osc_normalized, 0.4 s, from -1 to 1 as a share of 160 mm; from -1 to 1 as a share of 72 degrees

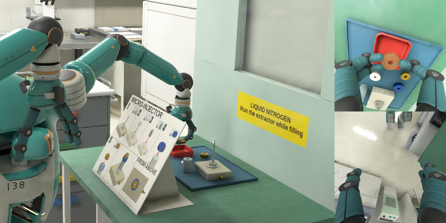R 354 -114 325, 0 0 -100, 0 100 0, 126, tips 0 -75 146, 12 74 147, -12 74 147. L 81 769 55, 0 -1 -100, 26 97 -1, 29, tips 0 25 129, 12 -21 131, -12 -21 130. Base. Camera 1189 -831 696, -57 78 -26, 80 60 3

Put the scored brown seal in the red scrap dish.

[0.000, 0.000, 0.000, 0.000, 0.000, 0.000, -1.00, 0.000, 0.000, 0.000, 0.000, 0.000, 0.000, 0.000, 0.000, 0.000, -0.016, 0.000, -0.079, 0.000, 0.000, 0.000, 0.77, 0.000, 0.000, 0.000, 0.000, 0.000, 0.000, 0.000, 0.000, 0.000, 0.000, 0.000, 0.000]
